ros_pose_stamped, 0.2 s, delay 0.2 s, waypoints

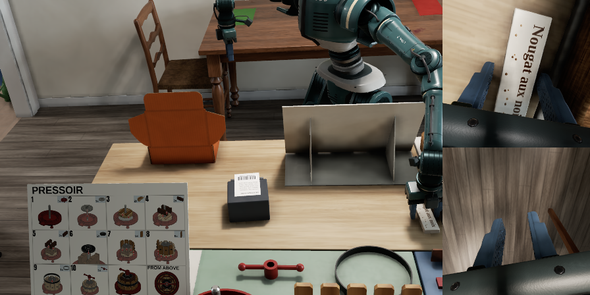R 325 -262 212, 0 0 -100, 31 95 0, 30. L 243 694 16, -17 -16 -97, -85 52 6, 54. Base. Camera 1228 1517 1021, -36 -77 -52, -88 47 -9
right_pose: {position: {x: 0.3254, y: -0.2617, z: 0.2123}, orientation: {x: -0.157, y: -0.988, z: 0.002, w: 0.001}}
right_gripper: {position: 0.0296}
left_pose: {position: {x: 0.2425, y: 0.6936, z: 0.0163}, orientation: {x: 0.490, y: -0.864, z: 0.029, w: 0.115}}
left_gripper: {position: 0.0544}
base: {forward: 0.0000, left: 0.0000, turn_left: 0.000}

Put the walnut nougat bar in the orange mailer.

right_pose: {position: {x: 0.3256, y: -0.2621, z: 0.2123}, orientation: {x: -0.157, y: -0.988, z: 0.002, w: 0.001}}
left_pose: {position: {x: 0.2423, y: 0.6928, z: 0.0160}, orientation: {x: 0.491, y: -0.863, z: 0.029, w: 0.114}}
left_gripper: {position: 0.0333}
base: {forward: 0.0000, left: 0.0002, turn_left: 0.000}
